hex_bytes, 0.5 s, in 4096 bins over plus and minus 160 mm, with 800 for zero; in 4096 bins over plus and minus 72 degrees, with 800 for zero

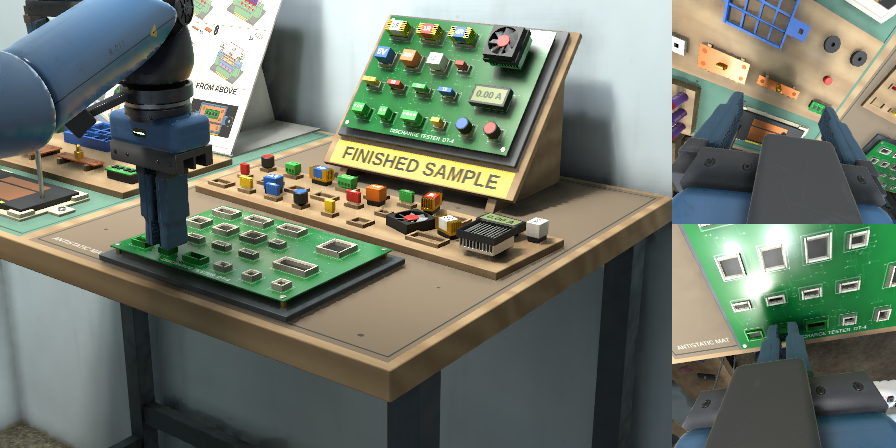R -176 357 1008, 0 100 -1, 78 0 -63, 11. L -337 260 1371, 5 100 7, 90 -2 -44, 94. Base. Camera 1217, -1 33 94, 100 2 0

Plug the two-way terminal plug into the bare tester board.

800800800800800800B9D800800800800800800000800800800
